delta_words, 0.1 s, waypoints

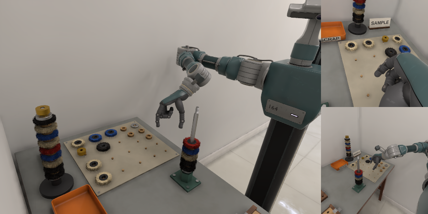R 62 384 667, 1 91 -42, -100 1 1, 47, tips 15 4 124, 15 89 125, 6 43 74, -10 40 64, -21 40 58. Base. Camera 535, 3 43 90, 100 -8 0

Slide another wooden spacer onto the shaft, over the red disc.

R left 47 down 39 away 75 tipaway 0 open 1t500499500i500500500m500501499r500500502l501499502 B500500500
